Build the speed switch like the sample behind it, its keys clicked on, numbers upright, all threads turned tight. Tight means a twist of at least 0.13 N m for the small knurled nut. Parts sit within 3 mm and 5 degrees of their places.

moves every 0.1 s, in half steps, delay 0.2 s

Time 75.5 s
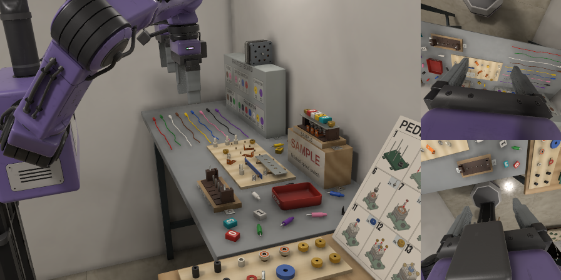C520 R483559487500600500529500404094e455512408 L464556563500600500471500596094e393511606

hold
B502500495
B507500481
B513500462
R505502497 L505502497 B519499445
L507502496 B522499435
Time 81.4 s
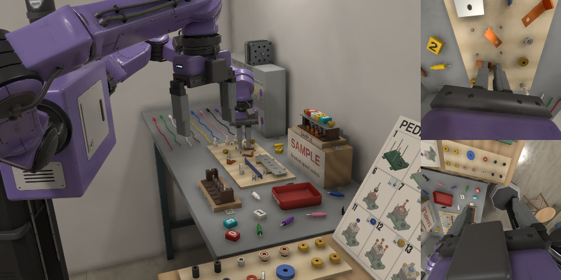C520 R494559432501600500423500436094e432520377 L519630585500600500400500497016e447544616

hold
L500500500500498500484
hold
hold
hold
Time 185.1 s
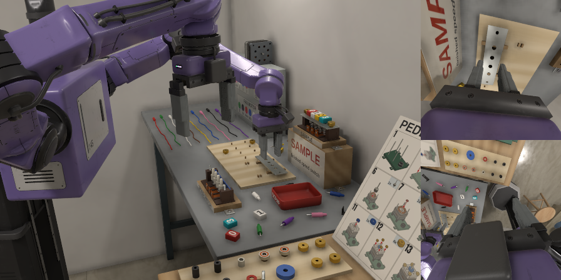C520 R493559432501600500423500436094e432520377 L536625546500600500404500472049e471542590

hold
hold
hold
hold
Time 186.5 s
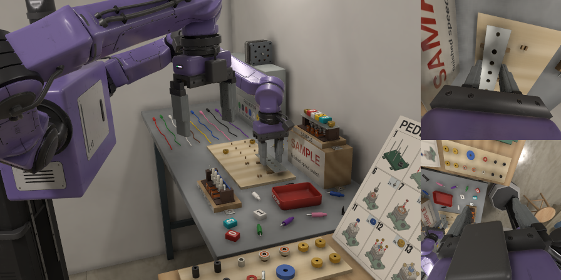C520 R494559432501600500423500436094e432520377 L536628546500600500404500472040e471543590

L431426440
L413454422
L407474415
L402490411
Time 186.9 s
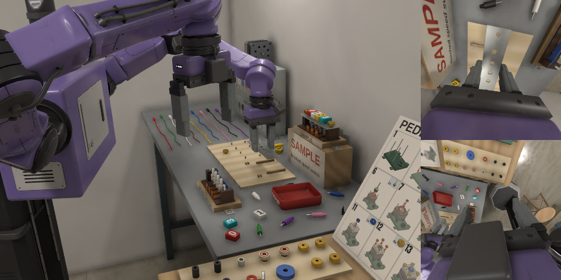C520 R494559432501600500423500436094e432520377 L528614538501600500404501472040e468536591

L402498411
L402502411
L405506414
L414512421
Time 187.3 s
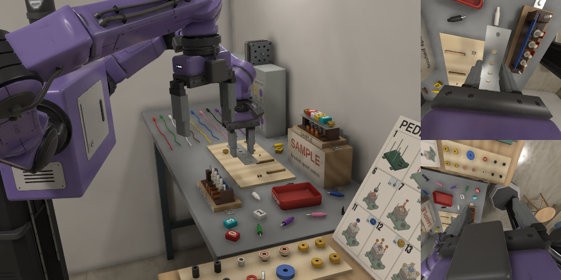C520 R494559432501600500423500436094e432520377 L512612523501600500404501472040e467531590

L425518432
L451520458
L477518479
L495512496
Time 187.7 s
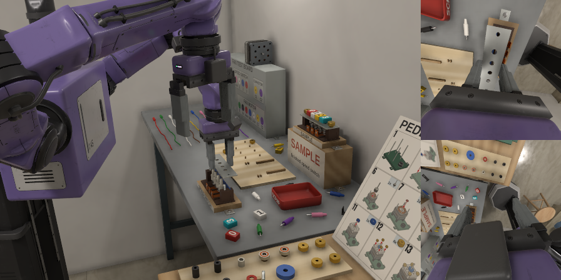C520 R494559432501600500423500436094e432520377 L499614511501600500404501472040e469530584

L500506500
hold
hold
hold
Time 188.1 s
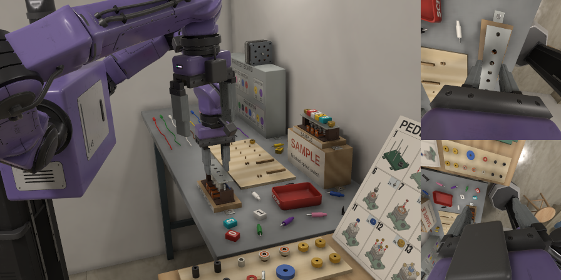C520 R494559432501600500423500436094e432520377 L496616508500600500404500472040e470531582

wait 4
L498504501
L498508501
L498516501
L500518500
L500526500
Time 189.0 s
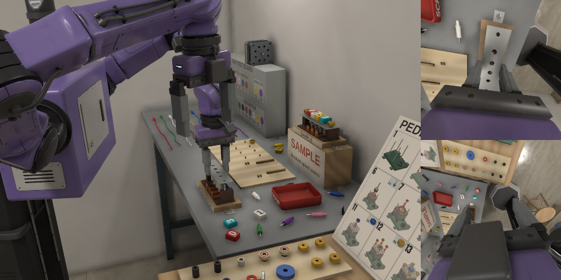C520 R494559432501600500423500436094e432520377 L496617508500600500404500472040e470531582

L500530500
L498524501
hold
hold
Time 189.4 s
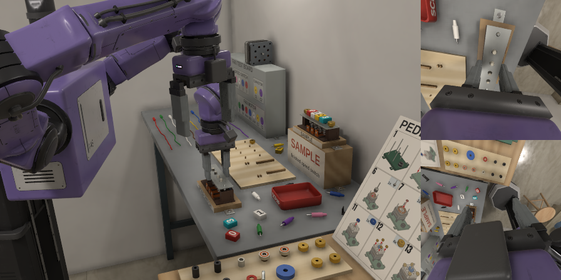C520 R494559432501600500423500436094e432520377 L496621508500600500404500472040e472533582

L500502500500500500510
L500502500500500500508
hold
hold
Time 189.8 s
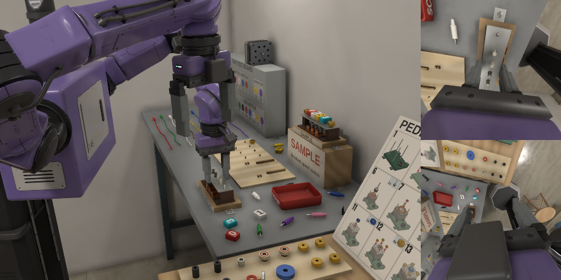C520 R494559432501600500423500436094e432520377 L495622508500600500404500472045e472533581

L500496500
L500476500
L500454506500496500500
L503444534500484500500
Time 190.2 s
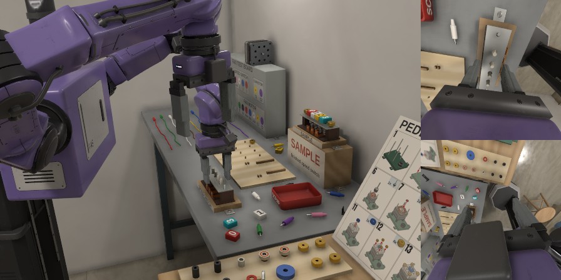C520 R494559432501600500423500436094e432520377 L496623508500600500404500472048e472534581

L506446568500470500500
L511464596500460500500
L514480609500454500500
L515492614499452502500
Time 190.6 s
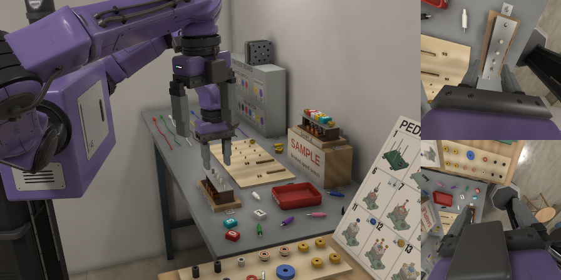C520 R494559432501600500423500436094e432520377 L496613515500600500408500461048e468530587

L513498613499450502500
L513500611502450501500
L513502613502450501500
L515500614502452501500
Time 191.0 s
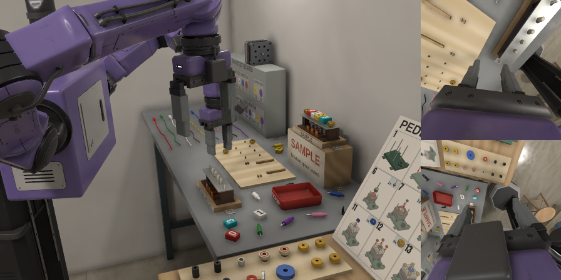C520 R494559432501600500423500436094e432520377 L498612534500600499423499437048e458531602

L515500614502452501500
L515504614502452501500
L513508613502450501500
L513520613502450501500
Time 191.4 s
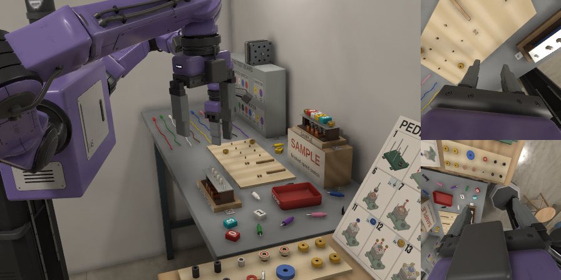C520 R494559432501600500423500436094e432520377 L501612554500600499444499417048e447535613

L512534607502454501500
L510550586502464501500
L507556558502476501500
L505544528502488501500
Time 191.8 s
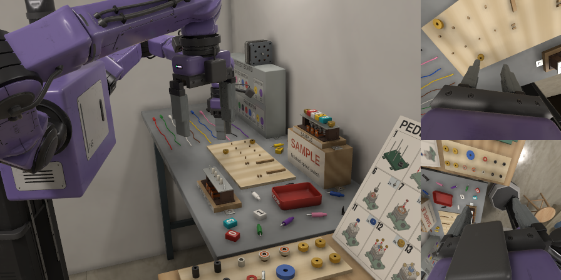C520 R493559432501600500423500436094e432520377 L503615573500600499470499405048e437541620

L503522511
hold
hold
hold
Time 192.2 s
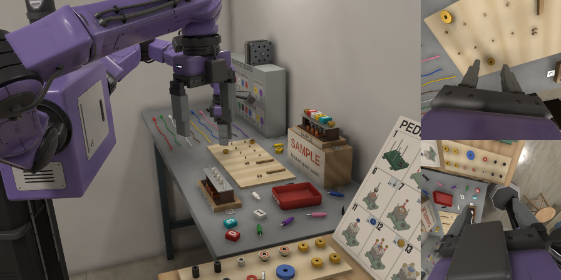C520 R494559432501600500423500436094e432520377 L503622578500600500477500403048e435545622

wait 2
L498518499500500500482
L496536499
L496548499
L498544499
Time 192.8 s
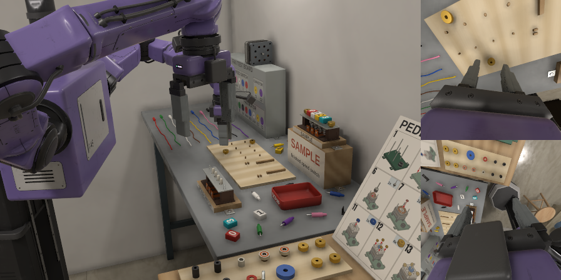C520 R494559432501600500423500436094e432520377 L503622578500600500477500403048e435545622

L500528500
hold
hold
hold
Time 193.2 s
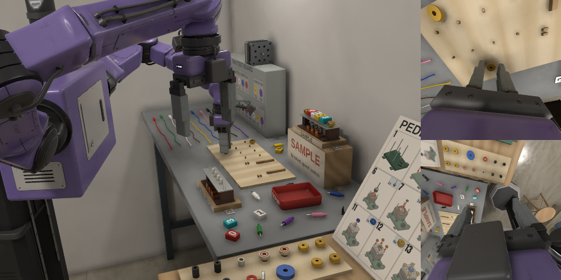C520 R494559432501600500423500436094e432520377 L503630578500600500477500403030e437547622

hold
L500500500500500500480
hold
hold
hold
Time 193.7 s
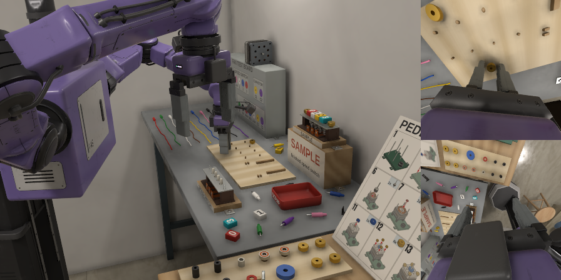C520 R494559432501600500423500436094e432520377 L503630578500600500477500403021e437547622

L500498500
L500486500
L499468498
L497436487500494500500
L493410473500486500500
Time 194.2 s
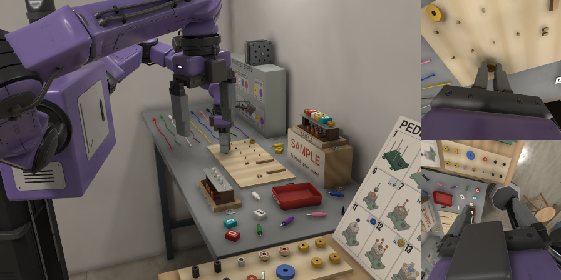C520 R494559432501600500423500436094e432520377 L503629578500600500477500403018e437547622

L488408451500472500500
L484424431500462500500
L481450418500456500500
L480468414499454502500
